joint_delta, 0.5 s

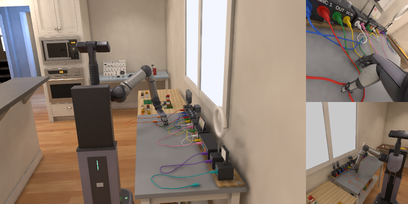R joints 139 42 -29 105 116 47 -12, 258 -495 824, 10 -9 -99, -92 -39 -5, 74, tips 13 -4 105, 18 83 105, 3 83 105, -11 83 102. Torso joints 761. Base. Camera -1635 -343 1582, 96 -3 -29, -5 -100 -4

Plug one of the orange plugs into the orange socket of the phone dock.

R581459412645450391566499t498501499i500499500m500499500r500500500 B500500500
